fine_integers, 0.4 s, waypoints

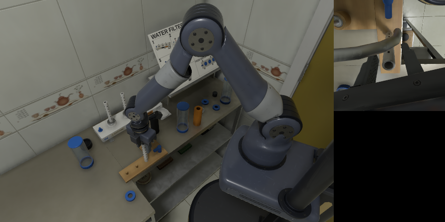R 483 144 893, 1 0 -100, -99 14 -1, 41. Base. Camera 141 544 1614, 35 -62 -71, -89 -46 -3
48265,14362,89321,-20563,23690,-84,4101,0,0,0

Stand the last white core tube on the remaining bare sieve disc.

48278,14376,89351,-20561,23681,-84,656,5,1,0
